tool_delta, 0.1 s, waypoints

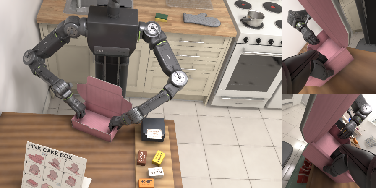R -209 1287 1051, -1 100 0, 93 1 -36, 4, tips 12 27 104, 14 43 105, 4 44 105, -10 47 101, -24 43 92. L 0 1288 972, 0 100 0, 93 0 -36, 5, tips 13 -33 104, 17 -50 105, 3 -51 105, -10 -50 103, -24 -50 92. Base. Camera 2148, 7 72 69, 99 -10 0

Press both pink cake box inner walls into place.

R500501500500500500496t503520492i502488495m500495497r500500500l502497499 L500500499500502500495t502481492i500507498m500505498r500503499l501502499 B500500500
